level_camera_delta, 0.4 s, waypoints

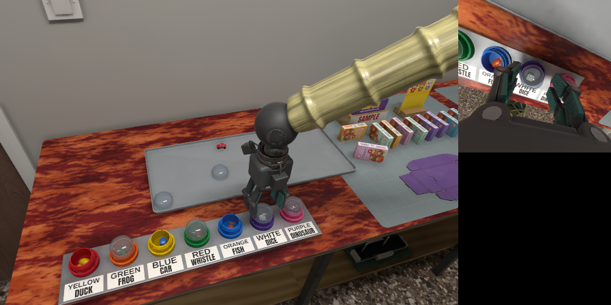R 105 567 468, 1 100 0, 92 -1 38, 61. Camera 647, 2 66 75, 100 -3 0

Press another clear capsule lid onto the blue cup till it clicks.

R534482641500500500500
